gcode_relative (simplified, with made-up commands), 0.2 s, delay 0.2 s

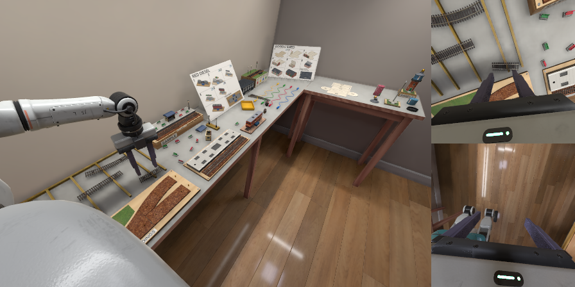R 345 -274 376, 0 0 -100, 0 -100 0, 128. L 347 538 67, 0 -1 -100, 97 -22 0, 53. Base. Head 37 39. Camera 138 52 555, 62 47 -63, 60 -80 0

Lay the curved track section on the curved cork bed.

T2 G91 G1 X-6.0 Y32.3 Z0.0 A0.1 B0.1 C16.3 S53.4
